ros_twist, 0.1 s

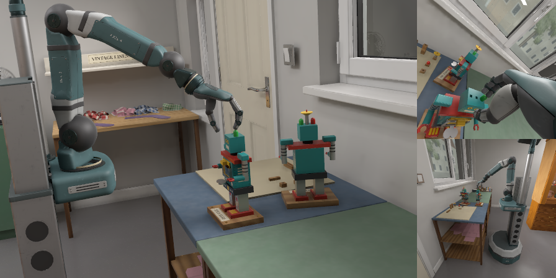R 460 -240 284, 12 -8 -99, 83 -54 15, 40, tips 15 19 124, 24 74 125, 7 75 126. Base. Camera -36 -1516 557, 32 92 -22, 94 -34 -8

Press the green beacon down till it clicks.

twist: {linear: {x: 0.001, y: 0.001, z: 0.060}, angular: {x: 0.00, y: 0.00, z: 0.00}}
gripper: {position: 0.040}
thumb: {thumb_x: 0.000, thumb_y: 0.000, thumb_z: 0.000}
index: {index_x: 0.000, index_y: 0.000, index_z: 0.000}
middle: {middle_x: 0.000, middle_y: 0.000, middle_z: 0.000}
cmd_vel: {linear: {x: 0.000, y: 0.000}, angular: {z: 0.00}}
